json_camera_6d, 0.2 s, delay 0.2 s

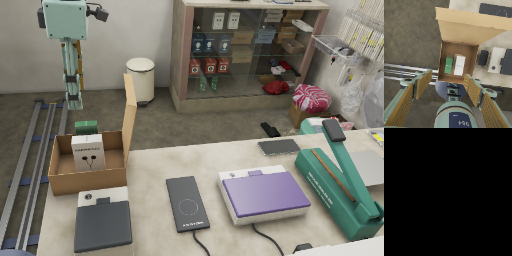R -306 -97 774, -14 79 59, 24 61 -76, 90. Camera 679, 9 -79 -61
{"arm": {"position": [-0.306, -0.097, 0.774], "rotation": [0.961, -0.031, 0.275, 0.236, 0.610, -0.757], "gripper": 0.090}}

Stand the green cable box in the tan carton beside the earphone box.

{"arm": {"position": [-0.310, -0.115, 0.758], "rotation": [0.959, -0.024, 0.281, 0.237, 0.609, -0.757], "gripper": 0.090}}
